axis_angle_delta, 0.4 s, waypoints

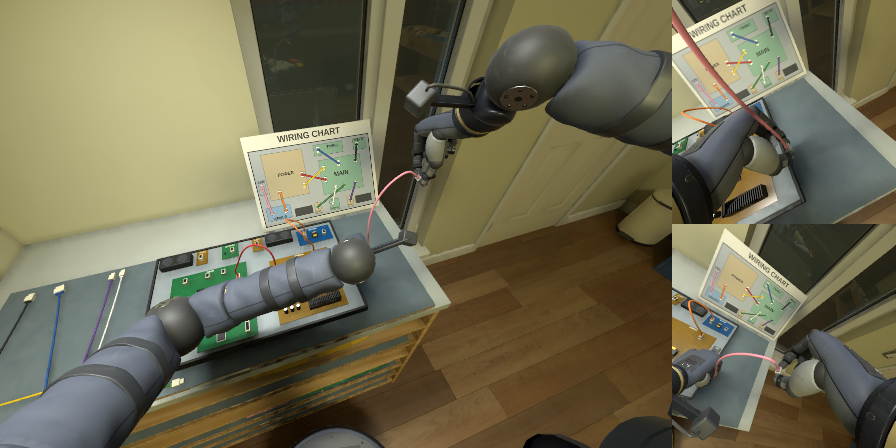R 499 -208 356, 0 0 -100, 100 9 0, 1, tips 15 36 124, 16 60 126, 7 45 66, -10 42 59, -22 41 54. L 485 -122 113, 5 -30 -95, -99 -13 -1, 2, tips 15 -34 124, 16 -57 125, 7 -45 63, -10 -43 55, -22 -42 51. Base. Camera 131 -9 625, 70 -8 -71, -11 -99 0

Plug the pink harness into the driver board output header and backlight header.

right position: 0.0 0.1 0.1; rotation: 0.77 -0.55 0.31 0.1; gripper: 0.0; thumb: 0.0 0.6 -0.2; index: 0.1 -0.6 -0.2; middle: 0.0 0.0 0.0; ring: 0.0 0.0 -0.1; little: 0.0 0.0 0.0
left position: 0.0 0.1 0.0; rotation: 0.86 -0.28 0.42 0.1; gripper: 0.0; thumb: 0.1 -0.9 -0.3; index: 0.2 0.9 -0.3; middle: 0.0 0.0 0.0; ring: 0.0 0.0 0.0; little: 0.0 0.0 0.0
base: 0.0 0.0 -3.6
